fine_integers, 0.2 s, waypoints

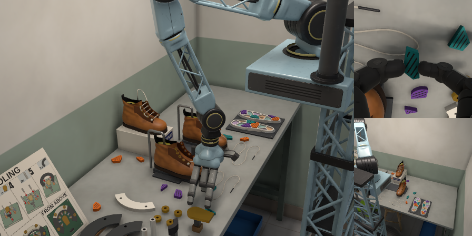R 280 270 51, 0 5 -100, -21 98 5, 17, tips 0 -23 158, 30 106 170, 0 17 160, -30 110 169. Camera -323 1329 945, 51 -74 -45, -83 -55 -3
27988,26959,5126,-3344,31214,832,1708,0,-2346,15820,3034,10615,17037,0,1692,16010,-3034,10984,16865

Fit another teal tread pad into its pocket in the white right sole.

30134,24515,9641,-2409,31371,821,255,0,-2145,15719,3034,11031,16830,0,1394,15910,-3034,11204,16761
